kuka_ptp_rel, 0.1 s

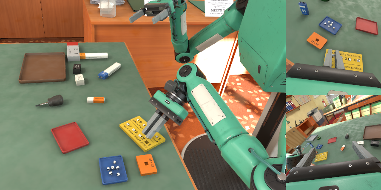R joints 32 23 -13 134 -129 76 22, 547 -104 264, 66 70 -27, 64 -72 -28, 110. L joints 56 48 -73 130 -158 110 101, 532 269 48, 58 42 -70, 58 -81 0, 9. Torso joints 473. Camera 633 820 568, -10 -82 -57, -99 6 10

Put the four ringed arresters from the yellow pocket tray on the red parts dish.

R: PTP_REL {A1 0.07, A2 -0.01, A3 -0.01, A4 0.01, A5 -0.01, A6 0.06, A7 0.05}
L: PTP_REL {A1 2.45, A2 0.21, A3 -1.77, A4 -1.46, A5 1.15, A6 -2.58, A7 -0.05}
L: GRIP(6.1)
